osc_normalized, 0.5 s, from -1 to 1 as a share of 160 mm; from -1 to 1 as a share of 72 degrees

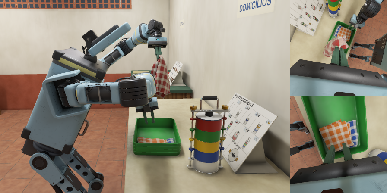R 412 -118 158, 19 19 -96, 98 -10 17, 25. L 491 129 462, 5 -50 -87, -100 -9 0, 3. Base. Camera 293 -1230 580, 8 96 -25, 100 -9 0

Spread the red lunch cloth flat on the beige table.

[0.000, 0.000, 0.000, 0.000, 0.000, 0.000, 0.55, 0.000, 0.000, 0.000, 0.000, 0.000, 0.000, 0.89, 0.014, 0.235, 0.000]
